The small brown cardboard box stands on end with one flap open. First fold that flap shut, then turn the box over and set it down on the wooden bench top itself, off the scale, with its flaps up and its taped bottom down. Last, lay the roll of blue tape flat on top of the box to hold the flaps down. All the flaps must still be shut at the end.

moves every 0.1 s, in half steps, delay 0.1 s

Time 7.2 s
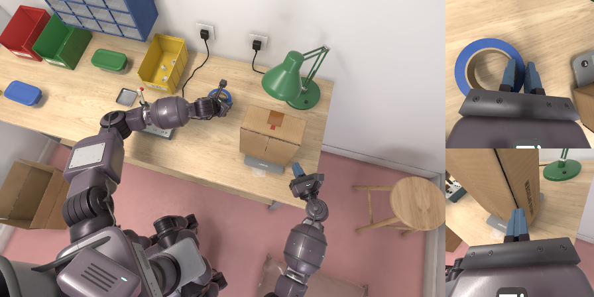C571 R554739313472520594596506528000e526729193 L491757392549572550572500430019e383724351

R532484546514506502500 L491506586500478500500
R522486538510504502500 L492508580502482500500
R512490524508504501500 L492510568502484500500
R506496511 L494514548502488500500
L497520528500494500500
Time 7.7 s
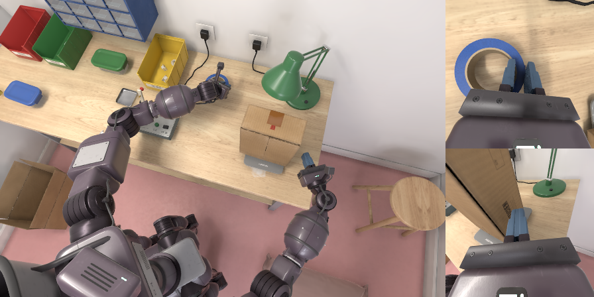C571 R562736322476507597597505524000e521723209 L488759415539572557583500444019e391724352

L498524512
L497524504500498500500
L500518500
L500512498500500502526
L500506498
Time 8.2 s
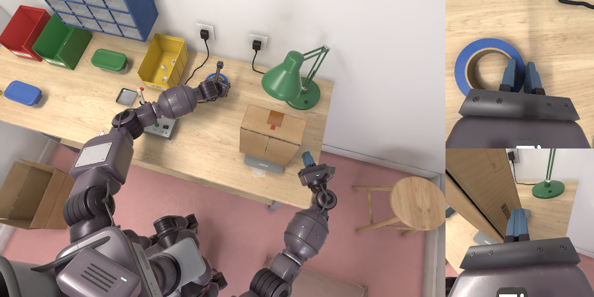C571 R563736323476507597597505523000e521722209 L488765419537572559585500447019e394726351

L498506500500500500500
hold
L500506500
hold
hold
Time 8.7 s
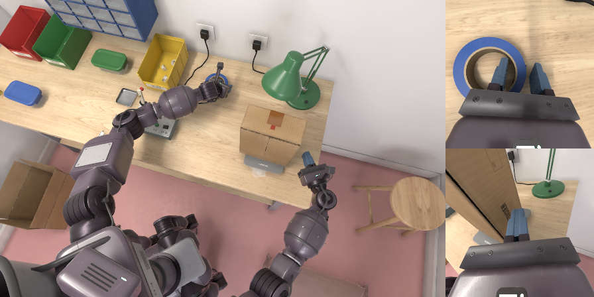C571 R563736323476507597597505523000e521723209 L488766419537572559585500447045e394726351

hold
L500500500
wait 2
L500494500
L500488500
L500478498
